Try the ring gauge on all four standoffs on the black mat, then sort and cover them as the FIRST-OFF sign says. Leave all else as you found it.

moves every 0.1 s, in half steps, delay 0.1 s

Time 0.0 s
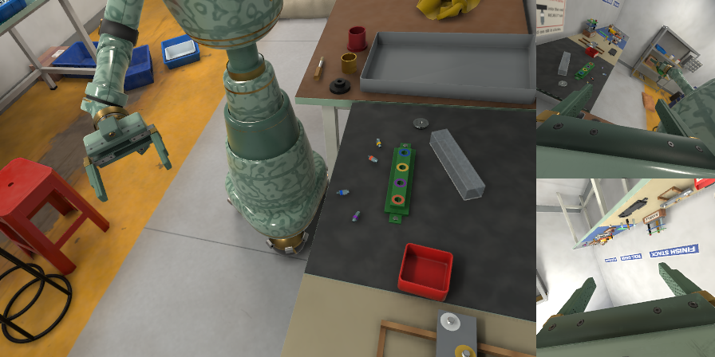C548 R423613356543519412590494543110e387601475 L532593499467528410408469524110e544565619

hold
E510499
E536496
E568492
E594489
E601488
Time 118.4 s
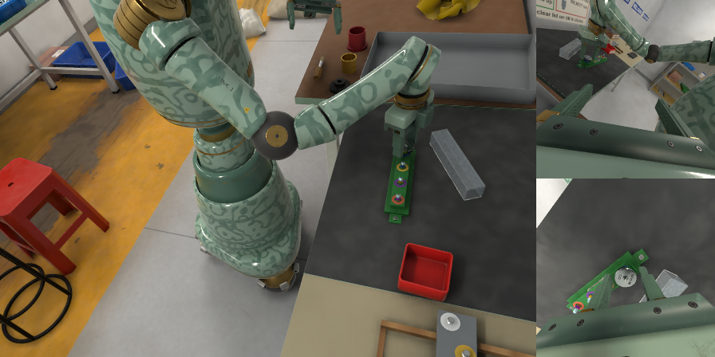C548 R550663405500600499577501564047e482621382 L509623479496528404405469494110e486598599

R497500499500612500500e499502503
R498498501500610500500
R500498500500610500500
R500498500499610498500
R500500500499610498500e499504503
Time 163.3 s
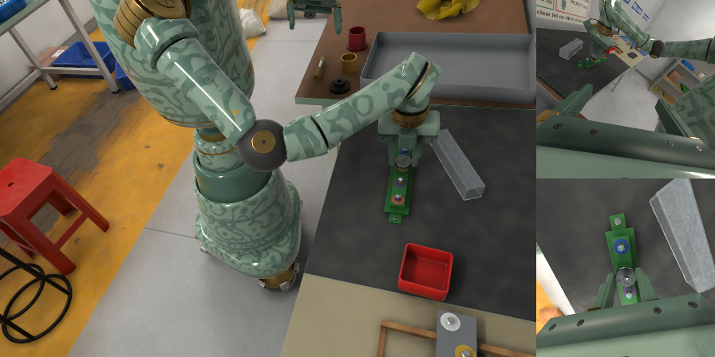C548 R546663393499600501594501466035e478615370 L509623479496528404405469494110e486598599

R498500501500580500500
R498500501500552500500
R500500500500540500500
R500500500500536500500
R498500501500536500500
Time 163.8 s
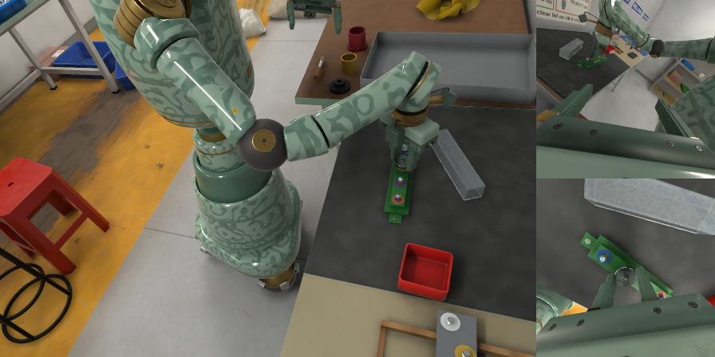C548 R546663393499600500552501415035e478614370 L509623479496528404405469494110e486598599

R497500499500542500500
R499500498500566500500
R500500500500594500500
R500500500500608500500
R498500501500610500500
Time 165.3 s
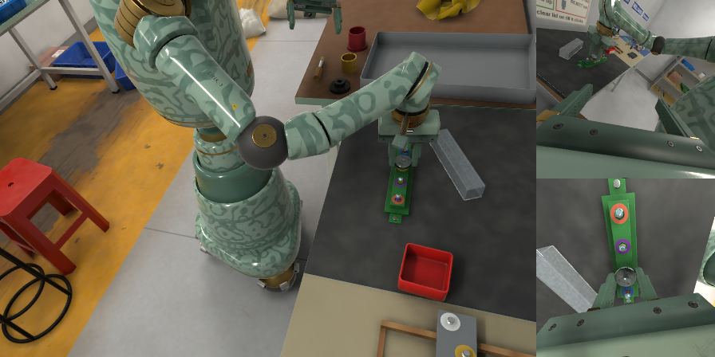C548 R546663393499600501402499518035e479611368 L509623479496528404405469494110e486598599

R500500500500498500512
R500500500500490500500
R500500500500452500500
R497498499502412499500e497510506
R497498499502394499500
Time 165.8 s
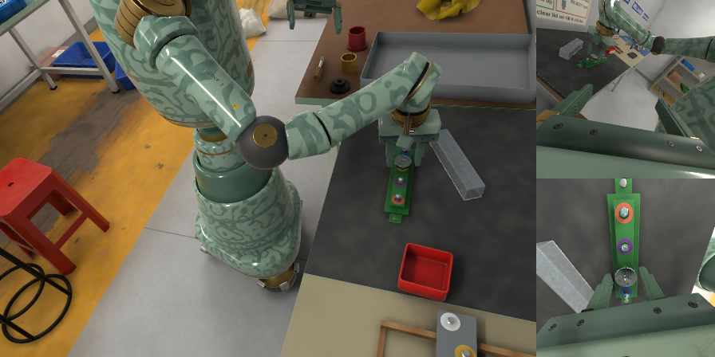C548 R546664393499600501400499503047e479611368 L509623479496528404405469494110e486598599

R498500501500390500500
R501500502500388500500
R500498500502388499500
R499498498502390499500
R500500500500390500500e499510505
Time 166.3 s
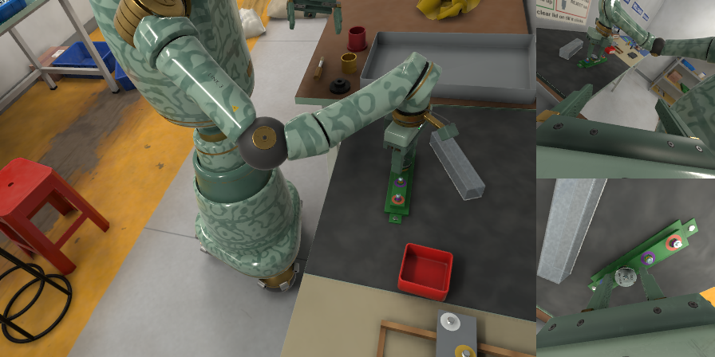C548 R546663393499600501445500416047e478613369 L509623479496528404405469494110e486598599

R500500500500390500500
R498500501500390500500
R497498499500390500500
R497498499500390500500
R500500500502390499500e500508507
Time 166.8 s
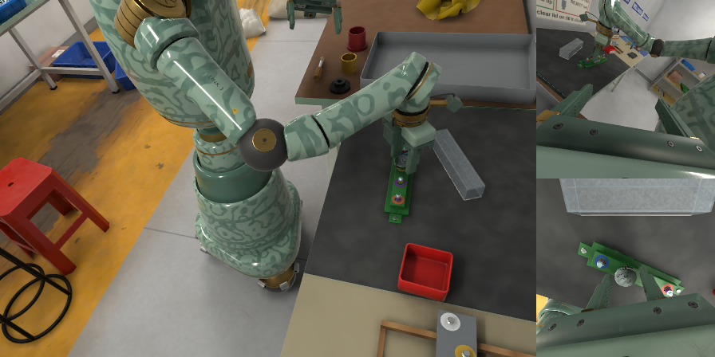C548 R546663393499600500544501410047e478614370 L509623479496528404405469494110e486598599

R500500500502390499500
R500500500500388500500
R500498500500390500500
R500498500500390500500
R500498500502390499500e497508506
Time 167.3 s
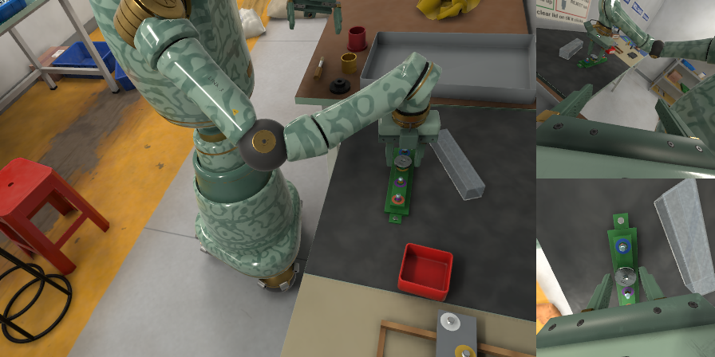C548 R546664393499600501600501492047e478615371 L509623479496528404405469494110e486598599

R498500501502388499500
R498500501502390499500
R500500500500390500500
R500500500500390500500
R498498501502390499500e498508504
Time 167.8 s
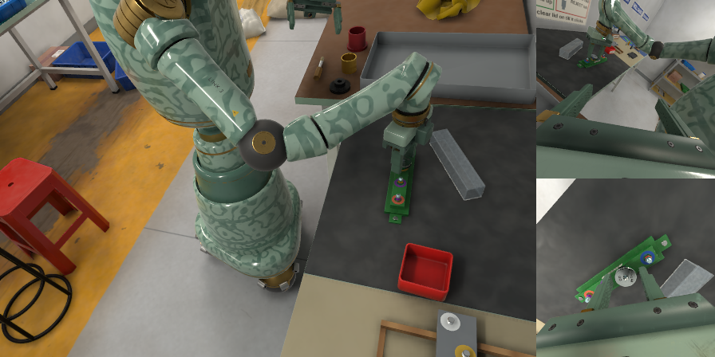C548 R546663393499600501558500582047e478616372 L509623479496528404405469494110e486598599

R498498501502394499500
R500500500502420499500
R500500500500448500500
R499500498500460500500
R500498500500464500500
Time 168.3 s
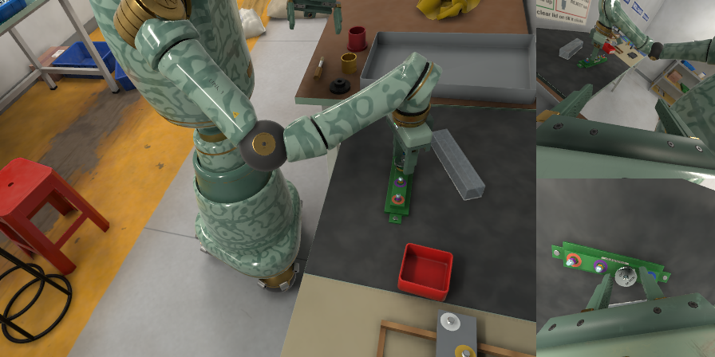C548 R546664393499600501480499598047e478617372 L509623479496528404405469494110e486598599

R500498500500464500500
R498498501502458499500
R498498501502434499500
R500500500500414500478e499506505
R500500500500440500500
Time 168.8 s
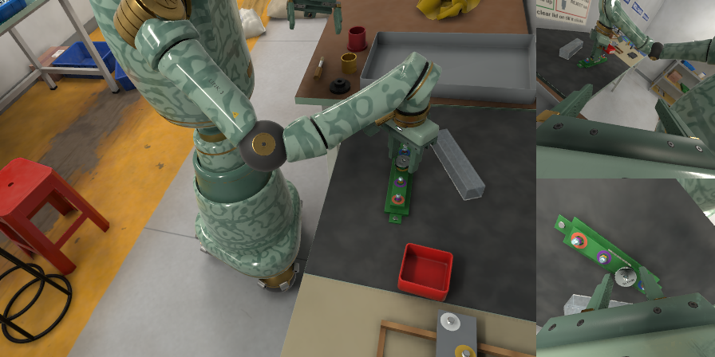C548 R546663393499600501440499580047e477617372 L509623479496528404405469494110e486598599

R497500499500486500500
R499500498500544500500
R499500498500588500500
R500500500500608500500
R500500500498610501500e500500500
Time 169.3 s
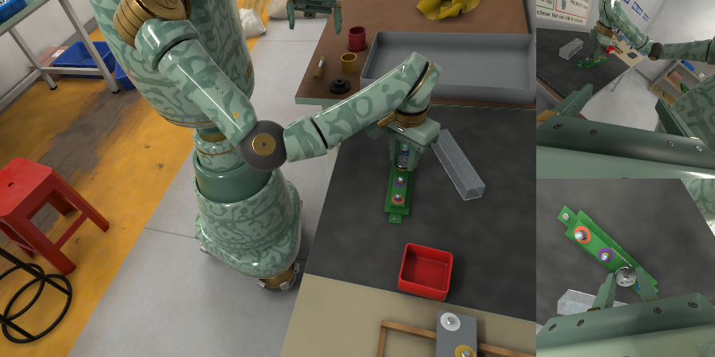C548 R546663393499600501445499584035e478617372 L509623479496528404405469494110e486598599

R498500501498610501500
R498500501498610501500
R500500500498612501500
R499500498500610500500
R497500499500610500500e497500499
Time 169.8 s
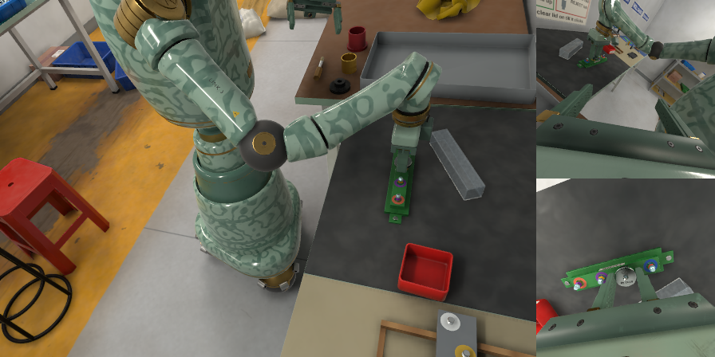C548 R546663393499600501545500589035e478616372 L509623479496528404405469494110e486598599

R498500501498610501500
R498500501498610501500
R500500500498610501500
R500500500500612500500
R497500499500612500500
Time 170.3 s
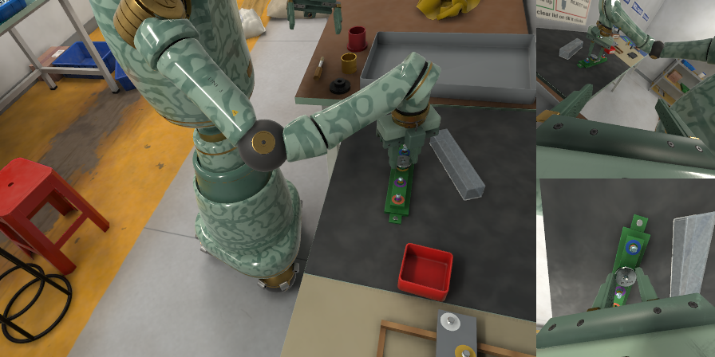C548 R546664393499600500600501508035e478615371 L509623479496528404405469494110e486598599

R498500501500610500500e500500500
R500500500499610503500
R500500500499610503500
R498500501500612500500
R498500501499610498500
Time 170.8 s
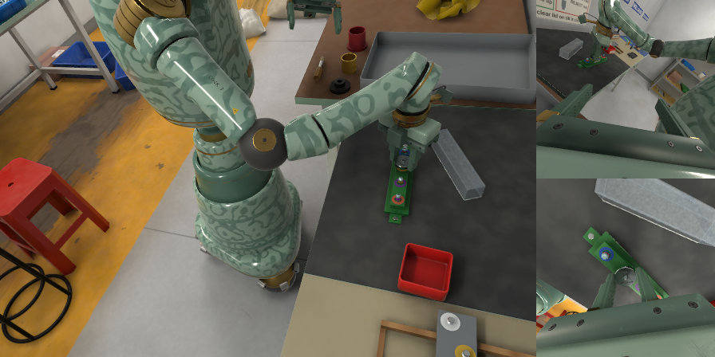C548 R546664393498600500557501418035e478614370 L509623479496528404405469494110e486598599

R498500501500610500500
R500500500500610500500e500500500
R500500500500610500500
R500500500500610500500
R500500500500612500500
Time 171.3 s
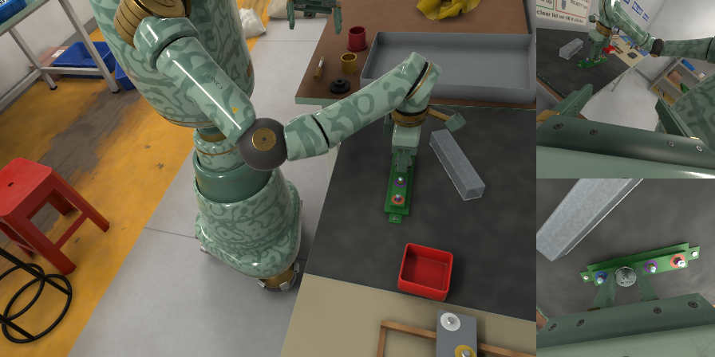C548 R546664393499600500459500409035e478613369 L509623479496528404405469494110e486598599

R498500501500610500500
R500500500500610500500
R500500500500610500500
R500500500500604500500e500500500
R500500500500566500500
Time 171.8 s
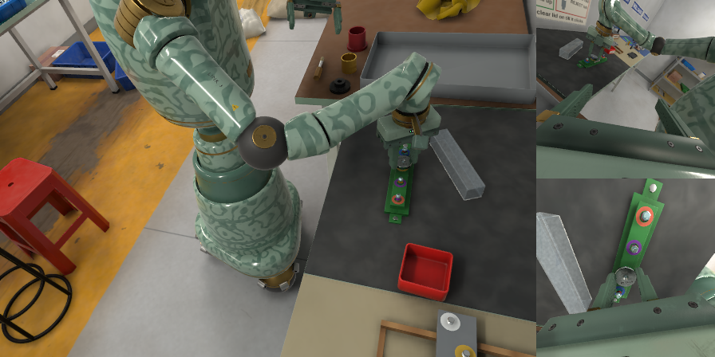C548 R546664393499600501401499489035e479611368 L509623479496528404405469494110e486598599

hold
hold
R498500501500500500500
hold
hold
R499500498500498500512
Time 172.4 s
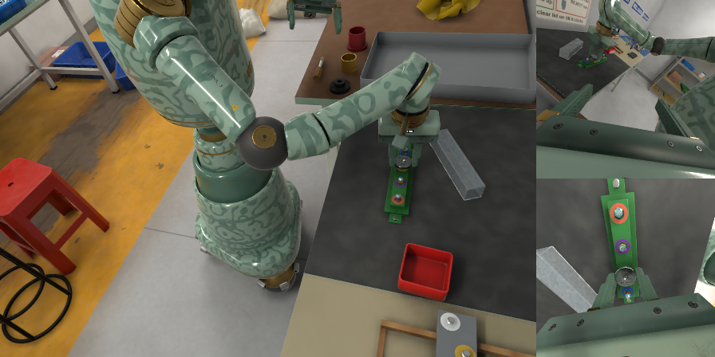C548 R546664393499600501402499518035e478612368 L509623479496528404405469494110e486598599

R499500498500490500500
R500500500500456500500
R498498501500418500500
R498498501500400500500
R500500500502396499500
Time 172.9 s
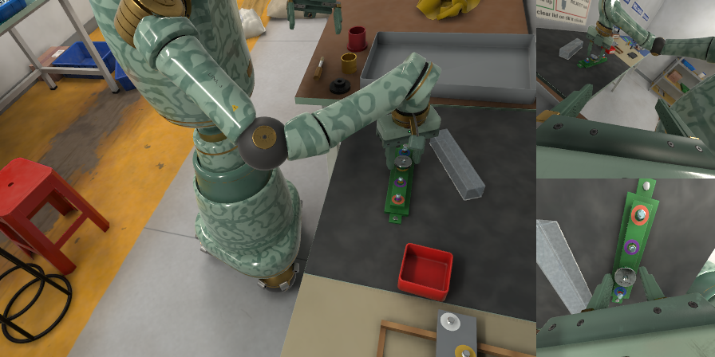C548 R546664393499600500401499486047e478612368 L509623479496528404405469494110e486598599

R500500500502396499500e499510505
R500498500500396500500
R500498500500396500500
R500498500500396500500
R498500501500396500500
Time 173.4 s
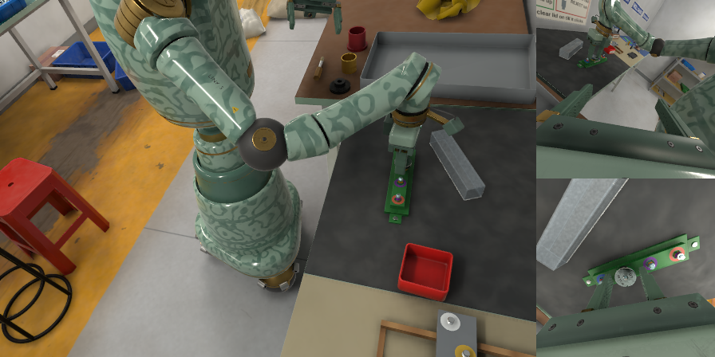C548 R546664393499600501465500406047e478613369 L509623479496528404405469494110e486598599

R498500501500396500500e499508505
R499500498500396500500
R499500498502396499500
R500498500500396500500
R498498501500396500500
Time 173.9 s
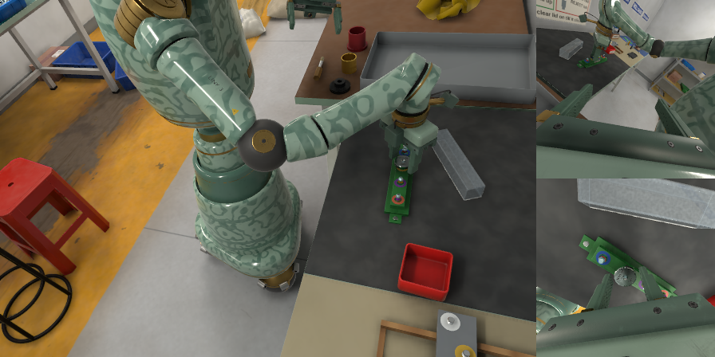C548 R546664393499600501550501413047e478614370 L509623479496528404405469494110e486598599

R500498500500396500500e500508507
R500500500500396500500
R500500500502398499500
R497500499502396499500
R497500499500396500500
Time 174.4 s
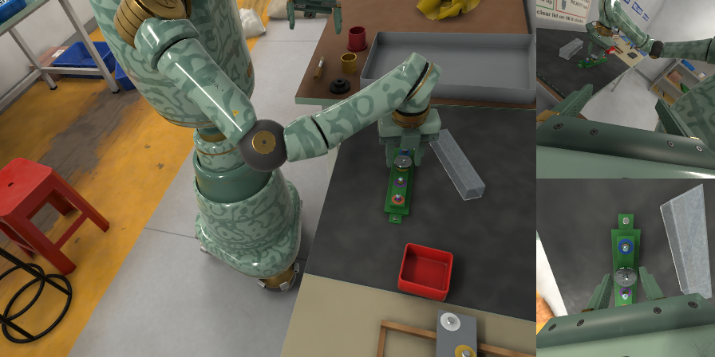C548 R546664393499600501600501502047e478616371 L509623479496528404405469494110e486598599

R500498500500402500478
R500498500500440500500
R500498500500488500500
R500500500500546500500e498504504
R500500500500590500500
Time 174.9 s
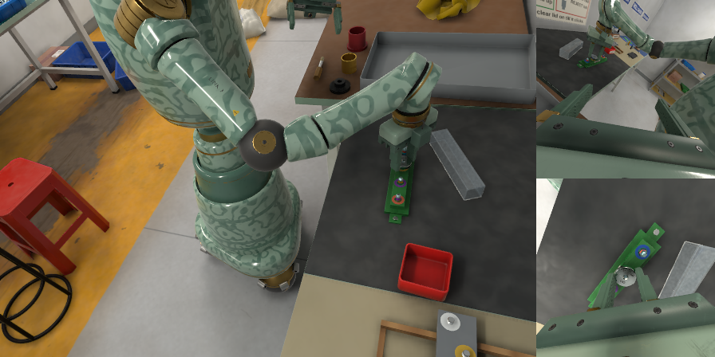C548 R546664393499600501587501549034e478616371 L509623479496528404405469494110e486598599

R498500501500608500500
R498500501498612501500
R500500500498612501500
R500500500498606501500
R500500500500580500500e498502501
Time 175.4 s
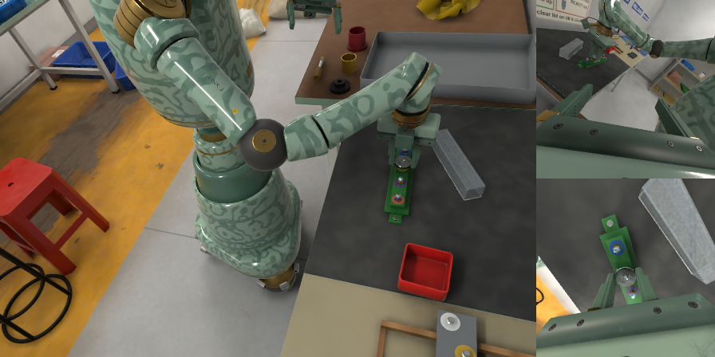C548 R546664393499600501588501453034e478615370 L509623479496528404405469494110e486598599

R500500500500552500500
R498500501500540500500
R498500501500538500500
R500500500500536500500
R500500500500540500500
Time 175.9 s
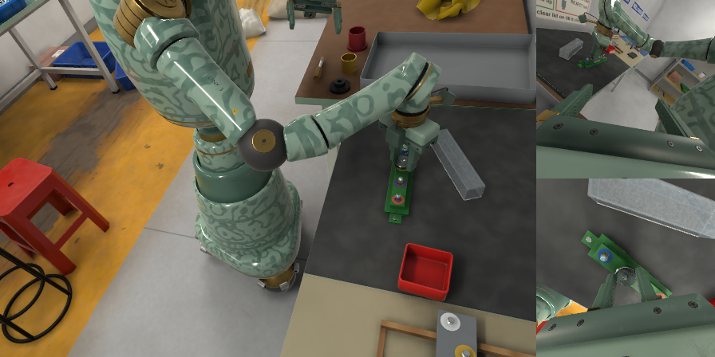C548 R546664393499600501556501417034e478615370 L509623479496528404405469494110e486598599

R500500500498568501500
R500500500498596501500
R499500498500608500500
R497500499499610498500e496500498
R498500501498612501500
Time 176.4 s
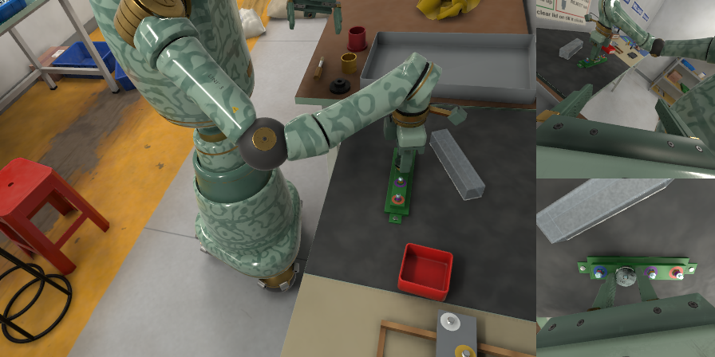C548 R546664393499600501492501400034e478613369 L509623479496528404405469494110e486598599

R500500500500612500500
R500500500500612500500
R499500498500612500500
R500500500500464500500
hold
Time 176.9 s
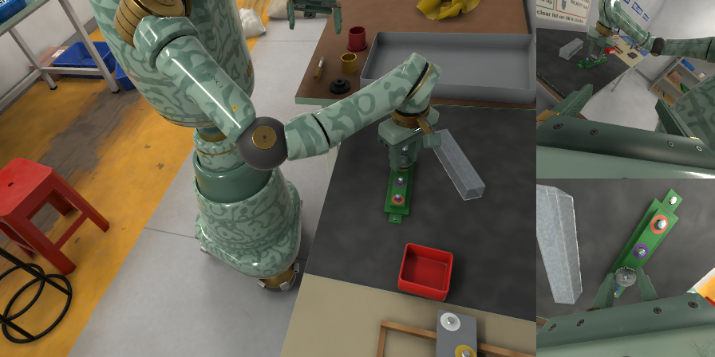C548 R546664393499600501411499453035e478612369 L509623479496528404405469494110e486598599

hold
hold
R500498500500502500500
R500498500500482500500
R500498500502440499500
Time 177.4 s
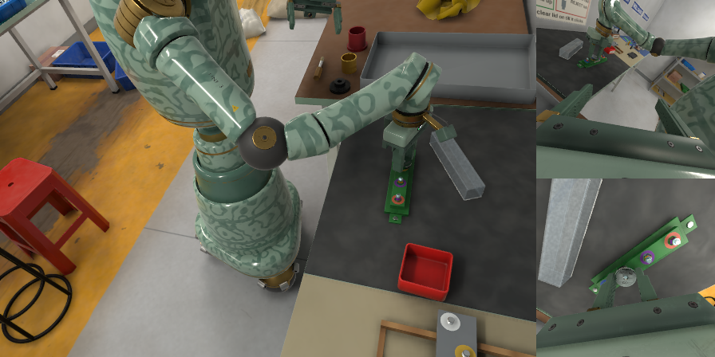C548 R546664393499600500434499425034e478612369 L509623479496528404405469494110e486598599

R498498501502408499500
R498498501500396500500e499508505
R500498500500396500500
R500500500500396500500
R499500498500396500500
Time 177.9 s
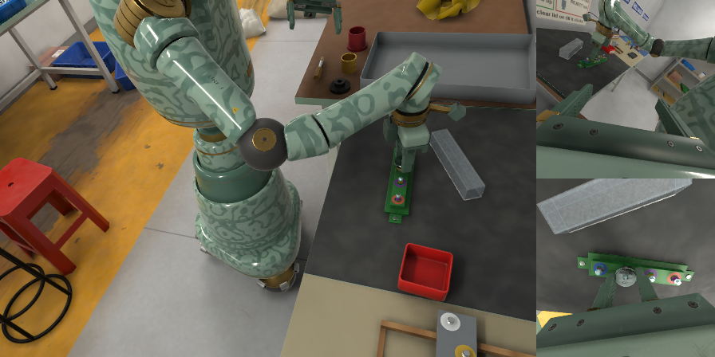C548 R546664393499600501505501400034e478614370 L509623479496528404405469494110e486598599

R498498501500394500500
R498498501502396499500e499508505
R500498500502396499500
R500500500500396500500
R500498500500396500500
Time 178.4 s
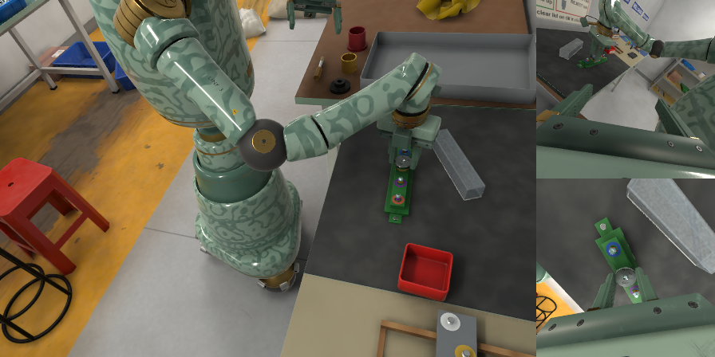C548 R546664393499600501590501457034e478615370 L509623479496528404405469494110e486598599

R500498500500394500500
R500498500502394499500
R498498501502396499500e496508505
R498498501502396499500
R500500500500396500500
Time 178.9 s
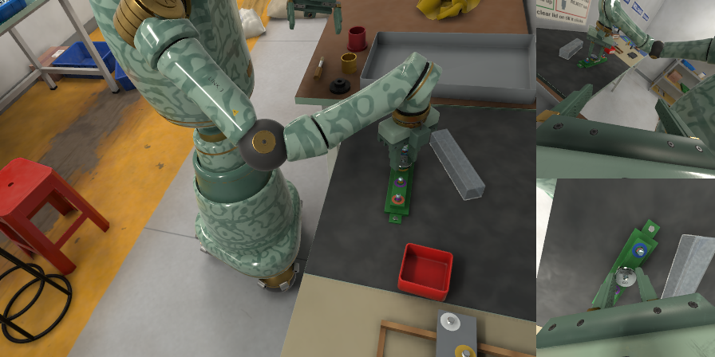C548 R546664393499600501586501552034e478616371 L509623479496528404405469494110e486598599

R500500500500396500500
R498498501502394499500
R498498501502396499500
R500498500502396499500e497508506
R500498500502396499500
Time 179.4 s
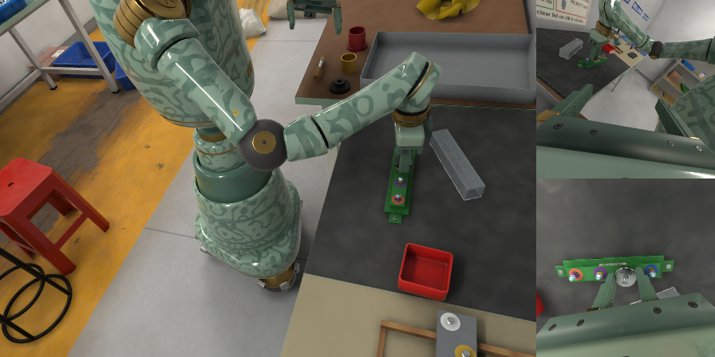C548 R546664393499600500514500599034e478616372 L509623479496528404405469494110e486598599

R498498501500394500500
R498500501500394500500
R500500500502416499512
R500498500502458499500
R499498498500510500500
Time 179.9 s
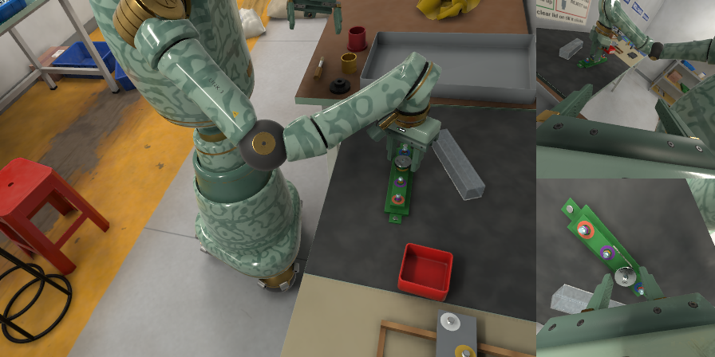C548 R546664394499600501427499568046e478617373 L509623479496528404405469494110e486598599

R499500498500566500500
R500500500500600500500e500502500
R498498501498610501500
R498498501498612501500
R500498500500612500500
